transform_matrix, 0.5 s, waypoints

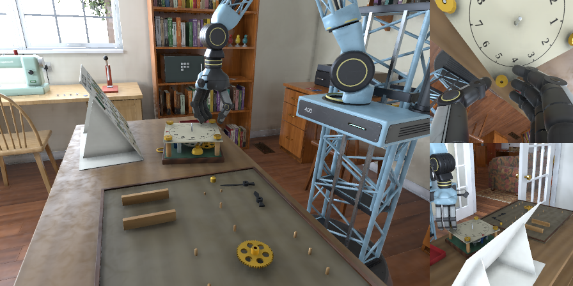R 480 -211 104, 0 0 -100, 57 -82 0, 38, tips 0 -32 176, 30 29 178, 0 30 178, -30 29 178. Base. Camera 912 663 396, -42 -83 -38, -89 45 2
matrix: 0.819 0.574 -0.002 0.480 0.574 -0.819 -0.002 -0.211 -0.003 0.000 -1.000 0.104; gripper: 0.038; thumb: 0.000 -0.032 0.176; index: 0.030 0.029 0.178; middle: 0.000 0.030 0.178; ring: -0.030 0.029 0.178
base: 0.000 0.000 0.000

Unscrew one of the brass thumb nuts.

matrix: 0.941 -0.338 0.001 0.481 -0.338 -0.941 0.001 -0.211 0.001 -0.001 -1.000 0.102; gripper: 0.037
